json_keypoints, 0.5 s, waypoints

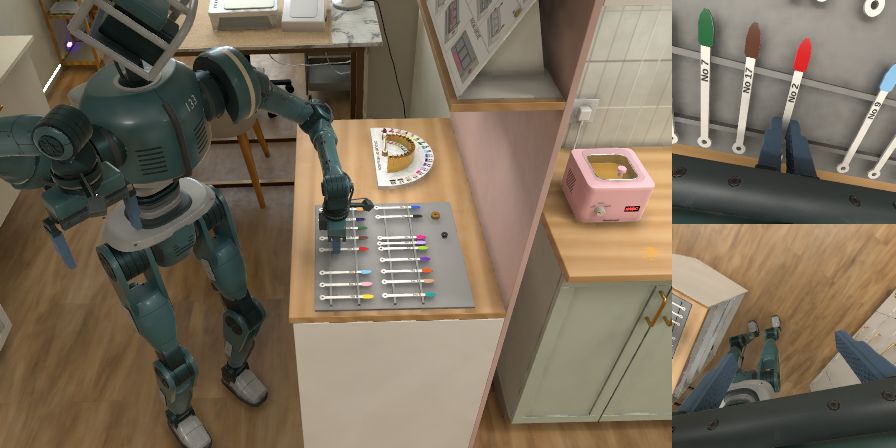R 375 -300 506, 0 0 -100, 0 -100 0, 110. L 330 293 27, 0 0 -100, 70 -71 0, 7. Base. Camera 1137 -554 1191, -51 53 -68, 73 68 -1
{"right": {"points": [375.0, -300.5, 626.1, 375.0, -235.4, 506.2, 375.0, -365.4, 506.1]}, "left": {"points": [330.1, 292.6, 147.1, 339.2, 283.1, 27.0, 320.3, 302.3, 27.1]}, "base": [0.0, 0.0, 0.000]}

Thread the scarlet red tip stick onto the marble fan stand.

{"left": {"points": [312.1, 333.9, 193.4, 319.8, 327.9, 73.4, 304.2, 340.4, 73.4]}, "base": [-0.2, 0.0, 0.000]}
